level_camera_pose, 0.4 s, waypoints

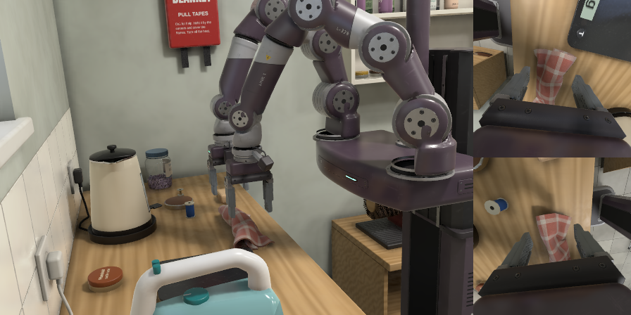R -44 387 1199, 1 100 0, 96 -1 27, 79. L 6 387 1025, -1 100 0, -96 -1 -27, 80. Base. Camera 478, -2 25 97, 100 7 0
R489597550501600500596499527079 L502597506499600500404499473080 B500500500

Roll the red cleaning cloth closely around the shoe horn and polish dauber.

R493599550501600501596499471057 L505600506499600501432500426056
